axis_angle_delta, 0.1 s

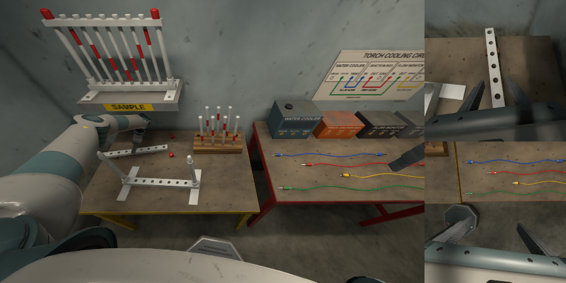R 411 -537 481, 0 0 -100, 0 -100 0, 128. L 638 626 66, -16 50 -85, 95 32 0, 62. Base. Camera 132 11 828, 64 10 -76, 15 -99 0

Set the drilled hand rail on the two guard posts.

right position: 0.0 0.0 0.0
left position: 0.0 0.4 -1.1; gripper: 5.7
base: 0.0 0.0 0.0
